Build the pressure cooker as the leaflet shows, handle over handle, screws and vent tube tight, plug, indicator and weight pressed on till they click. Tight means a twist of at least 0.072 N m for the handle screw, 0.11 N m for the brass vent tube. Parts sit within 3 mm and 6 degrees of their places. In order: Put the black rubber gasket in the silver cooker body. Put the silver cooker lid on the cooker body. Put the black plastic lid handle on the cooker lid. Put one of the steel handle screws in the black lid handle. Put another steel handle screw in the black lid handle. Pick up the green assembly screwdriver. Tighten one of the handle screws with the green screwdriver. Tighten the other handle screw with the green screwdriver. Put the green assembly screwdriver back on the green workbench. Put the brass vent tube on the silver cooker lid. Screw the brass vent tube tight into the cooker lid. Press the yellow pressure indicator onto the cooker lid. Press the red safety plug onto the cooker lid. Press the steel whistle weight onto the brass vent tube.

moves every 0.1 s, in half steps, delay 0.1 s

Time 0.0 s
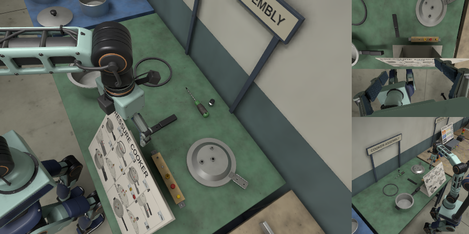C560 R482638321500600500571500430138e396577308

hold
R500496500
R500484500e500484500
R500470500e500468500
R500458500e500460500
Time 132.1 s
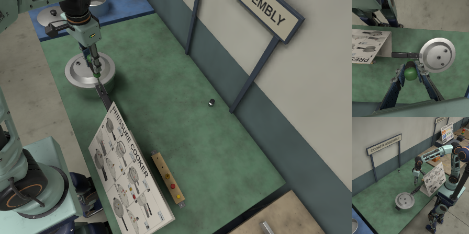C560 R446649385500600500430500572030e436551303

R500502502498576500500
R502502500500574500500
R502502498500574500500
R502502500498574500500
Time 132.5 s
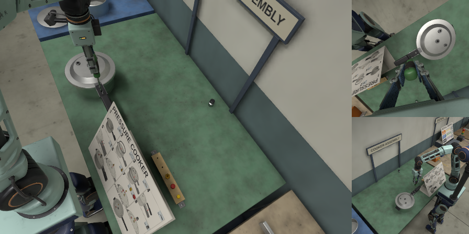C560 R446649386500600500480500598030e435551303

R502502500498574500500
R502502500498574500500
R498500502498570498500
R498500502498544498500
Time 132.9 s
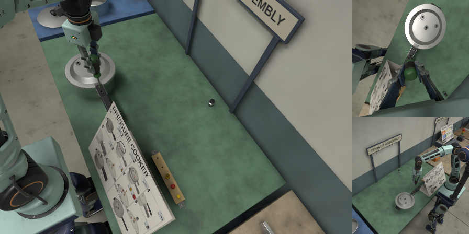C560 R446649386499600500536500593030e434551304

R500502500500514500500
hold
R502500498
R500500500500506500500
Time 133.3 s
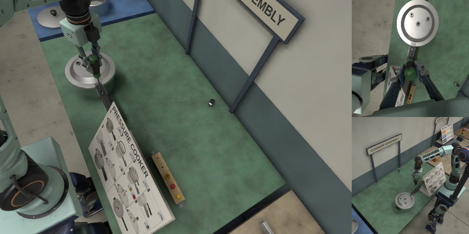C560 R446649386500600500553500585030e434551304

R500502498500532500500
R500502498500558500500
R500502502498572500500
R500502500498574500500
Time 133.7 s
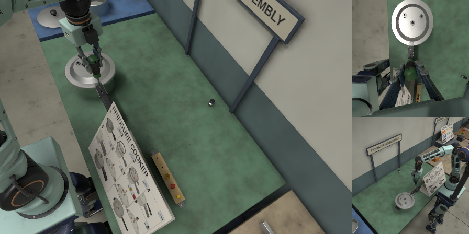C560 R446649385500600501572500570030e433551303

R500502502498574500500
R500500498500574500500
R500502498500576500500
R500502498500574500500
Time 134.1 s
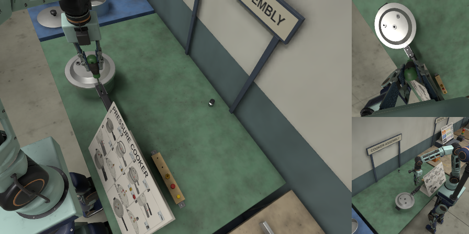C560 R446649385500600500598500520030e433551304

R500500500500574500500
R500500502498576500500
R500502500500576500500
R500502500500568500500
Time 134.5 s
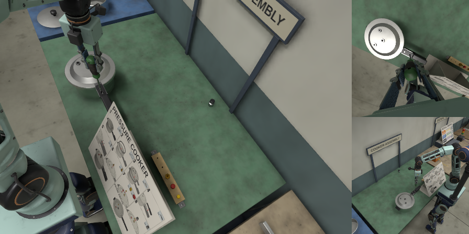C560 R446649385500600500593500464030e432551304

R500498500500542500500
R500498502500516500500
hold
hold
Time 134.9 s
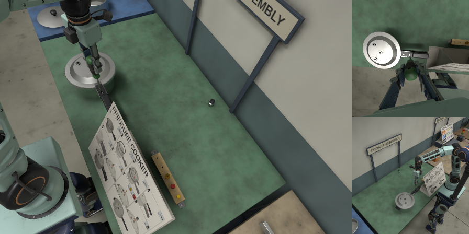C560 R446649385500600499576500435030e432551304

R500500498502504500500
R501500496502530500500
R500500498500560500500
R496502499498574498500
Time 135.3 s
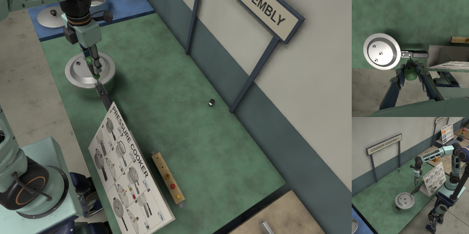C560 R446649385500600500570500428030e431551304

R500504500498576500500
R500502498500574500500
R502500498500574500500
R500500500500572498500
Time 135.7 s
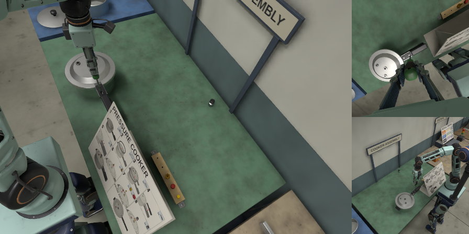C560 R446649385499600499520500402030e431551304

R500502500500574498500
R500502500500576498500
R500502502500574498500
R500502502500576498500
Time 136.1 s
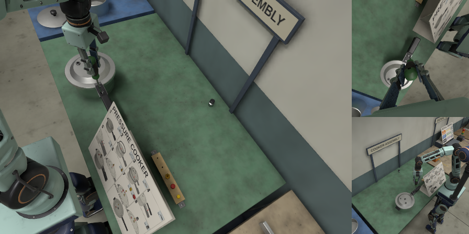C560 R446650384499600499465499406030e430551304

R500500502500570498500
R502500502500542498500
hold
R502500498502502498500
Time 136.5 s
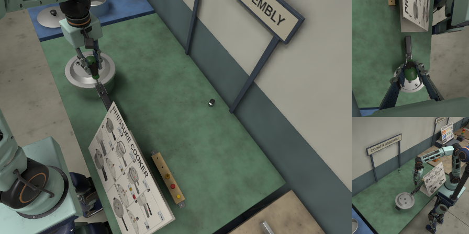C560 R445650385499600499426499433030e430551305

hold
hold
R498494500
R498488500500492498500
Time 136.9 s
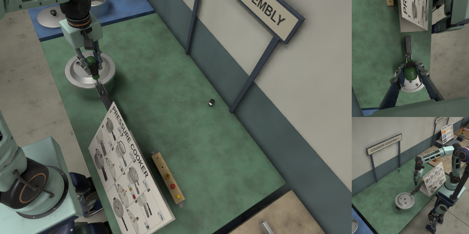C560 R445650384499600500425499433030e430551304

R496490499500452498500
R498496500500410500500
R500500500500390500500
R504500501500386502500
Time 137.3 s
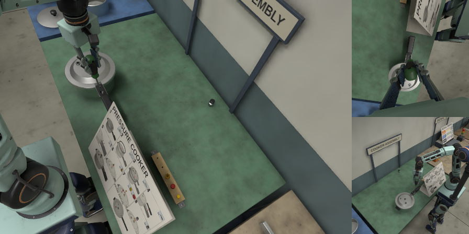C560 R445648384500600500453500412030e429550303

R504500499502388502500
R500500500502388500500
R500500502500386500500
R502500502500386500500
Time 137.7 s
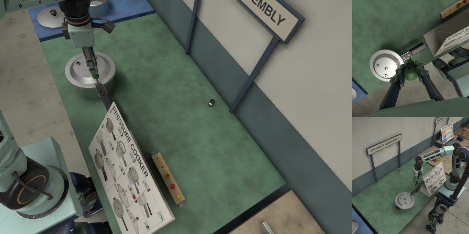C560 R446649384500600500536500407030e430550303

R502500502500386500500
R502498500502388500500
R499498504500388500500
R500500502500386500500
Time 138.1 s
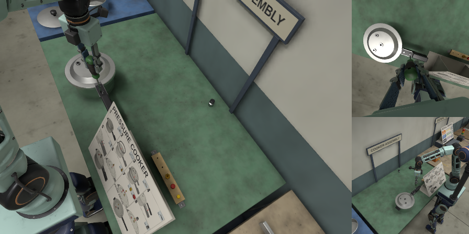C560 R446648385500600500594500466030e431551303

R500500502500386500500
R500500500502388500500
R498500500502386500500
R498500502500388500500
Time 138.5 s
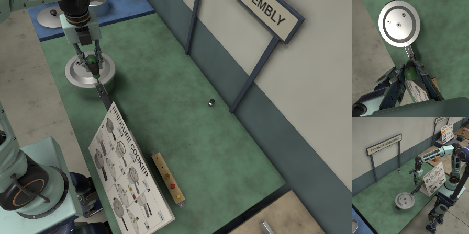C560 R446649385500600500587500550030e433551303

R500498502500386500500
R498500502500386500500
R498500498502386500500
R498500498502386500500
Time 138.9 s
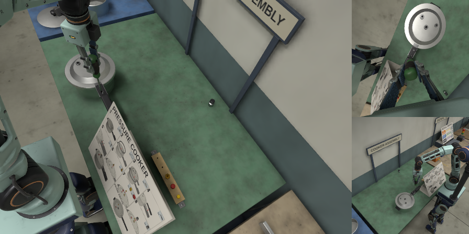C560 R445649385500600500520500598030e434551303

R498500500500386500500
R500500500500392500500
R500504500500434500500
R500508500
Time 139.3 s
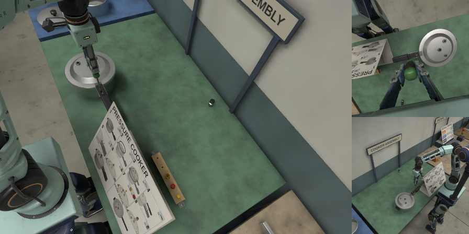C560 R445649385500600500440500580030e435551303

R500508502
hold
hold
hold
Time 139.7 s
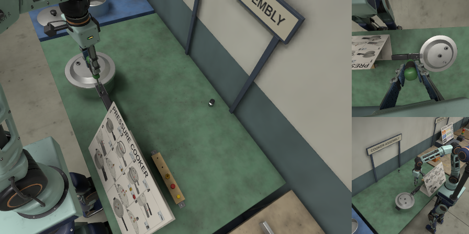C560 R445650385500600499432500574030e436551304

R500500500
hold
R498502498502520498500
R498502500500558498500
R502502500500586500500
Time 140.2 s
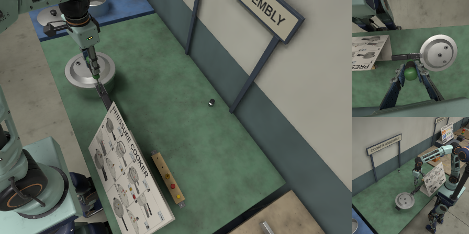C560 R445650385500600500437500578030e436551303

R502502500500596500500
R502502498500596500500
R500502502498594498500
R502502502498594500500
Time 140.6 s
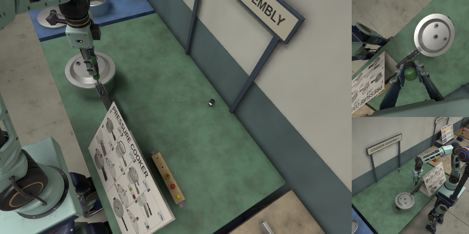C560 R445651385500600501500499600030e434551303

R503502503498592500500
R504502499500594500500
R502502498500594498500
R501500496500596498500
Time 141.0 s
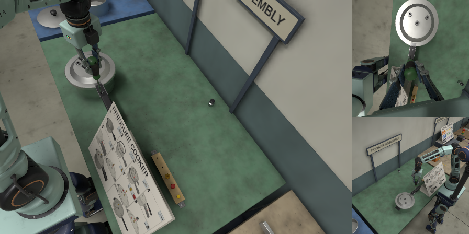C560 R445651385499600500565501576030e434551304

R502502500498594498500
R502502500498594500500
R502502500498594500500
R503502496500594500500
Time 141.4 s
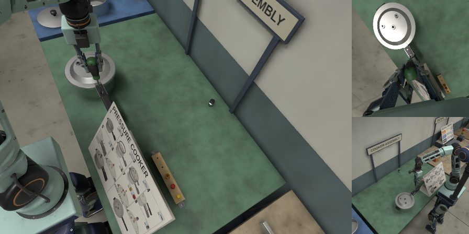C560 R445651385500600500599500514030e433551304

R499502496500594498500
R498502498500594498500
R500502500498596500500
R502502498500596502500
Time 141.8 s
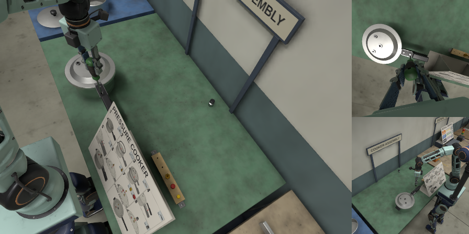C560 R445651384501600500584500446030e431551304

R498502498500594500500
R498500498500592500500
R498500502498594500500
R498502502498594500500
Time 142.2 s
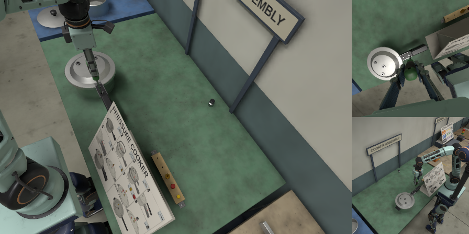C560 R445650384500600500527500404030e430550303

R496502499500594500500
R498500500500594500500
R498500500500594500500
R498500502500586500500
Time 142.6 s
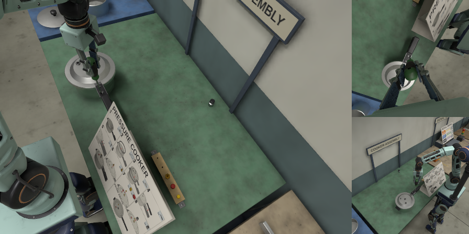C560 R445650384500600500466500406030e429551304

R498500500500552500500
hold
R500500500500502500500
hold
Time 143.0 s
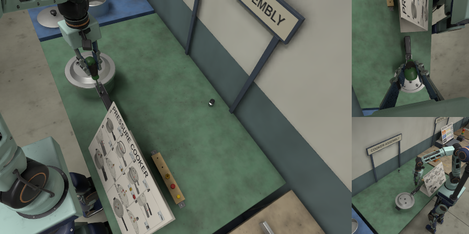C560 R445650384500600500425500434030e429550304

hold
R500494500
R500490500500492500500
R500490500500452500500
R502496500500410500500
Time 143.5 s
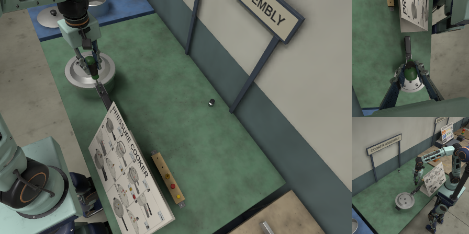C560 R445649384500600500427500432030e429550303

R504500499502390500500
R504500499502386502500
R502500500500386500500
R502500502500388500500
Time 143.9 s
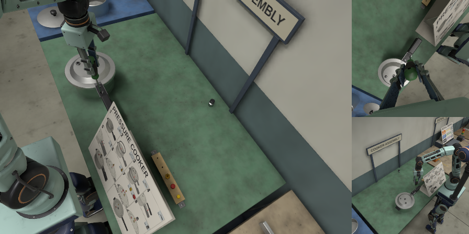C560 R445649384500600500494500400030e430550303

R502500502500388500500
R500498502500386500500
R499500504500386500500
R499500504500384500500
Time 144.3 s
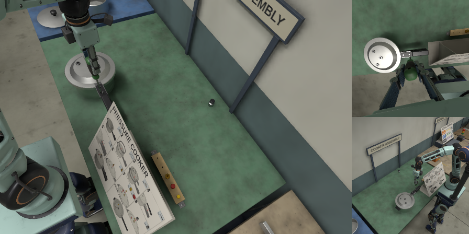C560 R446649384500600500571500429030e431551303

R500500500502386500500
R500500500502388500500
R498500502500388500500
R500500502500386500500
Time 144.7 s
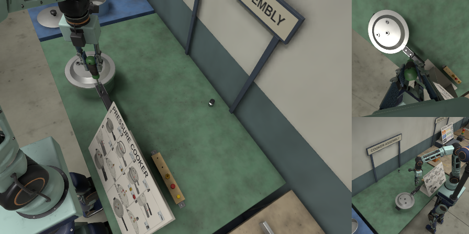C560 R445649385500600501600500508030e432551303

R500500502500388500500
R498498502500388500500
R498498502500386500500
R498500498502384500500
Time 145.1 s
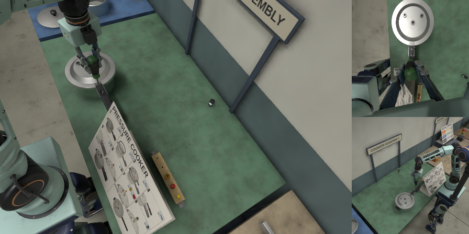C560 R445649385500600500559500581030e433551304

R498500498502386500500
R498498500500388500500
R498500500500386500500
R500502500500394500500
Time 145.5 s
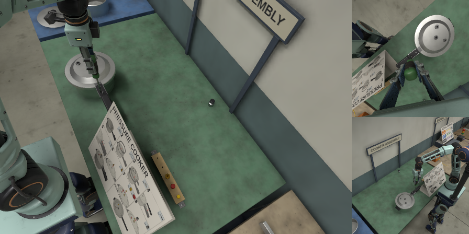C560 R445649385500600500477500597030e434551303

R500504498500436500500
R500508500500476500500
R498508500
hold
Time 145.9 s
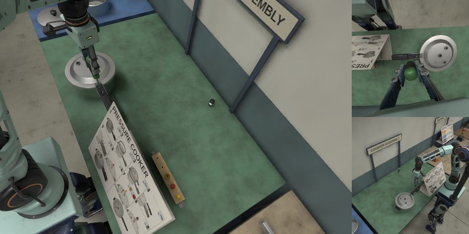C560 R445650385500600500432500574030e436551303

R501500496502500500500
hold
hold
R501500504498500500500
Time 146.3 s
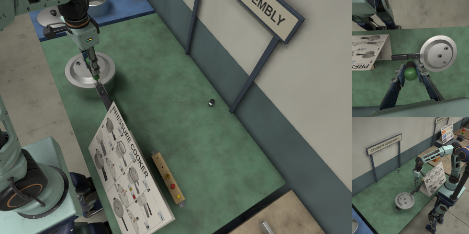C560 R445651384500600501432499574030e435551302

R499500504
R500502500500506500500
R500502500500538500500
R500502500500576500500
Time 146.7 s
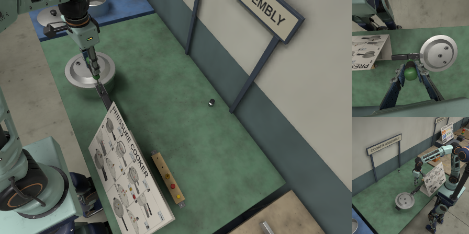C560 R445651385500600500434500575030e436551303

R500502500500590500500
R500502500500594500500
R502502502498594500500
R502502502498594500500
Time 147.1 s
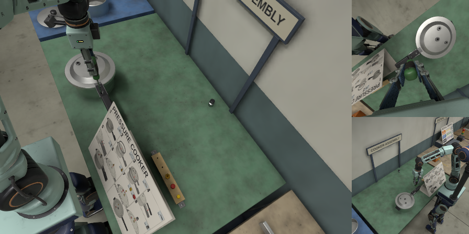C560 R445651385500600501491499600030e434551303

R502500500500594500500
R502500498500594500500
R502502498500594500500
R502502502498594500500
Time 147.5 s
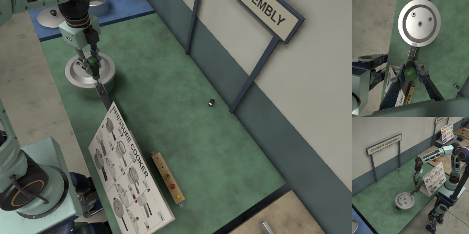C560 R445651385500600500551500586030e433551304

R502502500498594500500
R502500498500594500500
R503500496500596500500
R501502496500594500500
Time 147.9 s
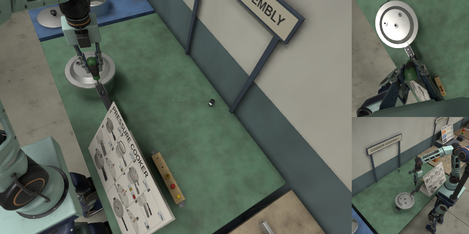C560 R445650385500600500597500523030e432551304

R500502500498596500500
R500502500498594500500
R500500500498594500500
R498502498500594500500
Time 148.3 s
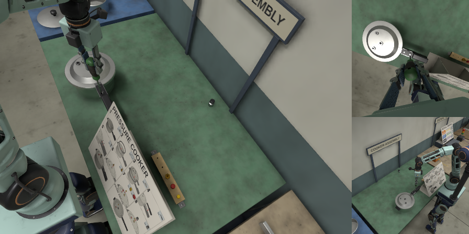C560 R446651385500600500588500453030e431551304

R498502498500594500500
R498500498500594500500
R498502498500596500500
R498502498500596500500
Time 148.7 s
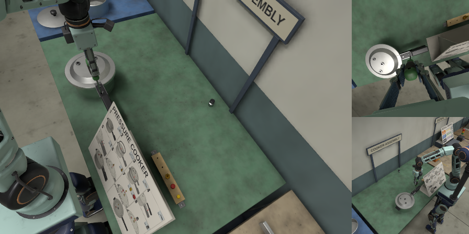C560 R445650384500600500537500407030e430551304

R498500498500594500500
R498500500500592500500
R498502502498594500500
R496502499500594500500
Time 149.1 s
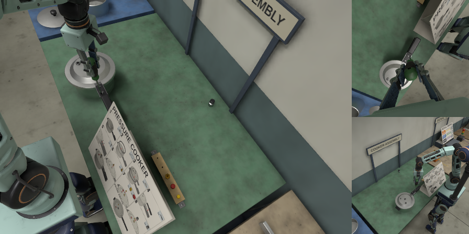C560 R445650384500600500466500406030e429550303

R498502502500568500500
R498500500500530500500
hold
hold
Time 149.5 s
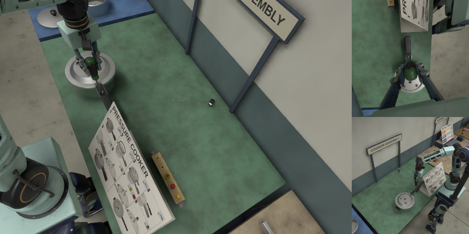C560 R445650384500600500426500433030e429550304

R500494500
R502490500500492502500
R504490501500452502500
R502496500500410500500
